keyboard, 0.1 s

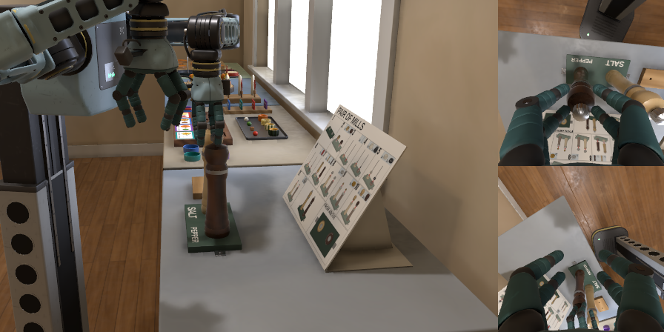R -160 200 873, 0 100 0, -95 0 32, 48, tips 18 -32 131, 19 32 131, -19 32 131, -19 -32 131. L -87 294 1109, 0 100 1, -22 0 97, 32, tips 19 24 131, 19 -24 131, -19 -24 131, -19 24 131. Base. Camera 542, 0 31 95, 100 -1 0

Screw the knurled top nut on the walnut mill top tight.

R> x1 L> d3 s3 q12
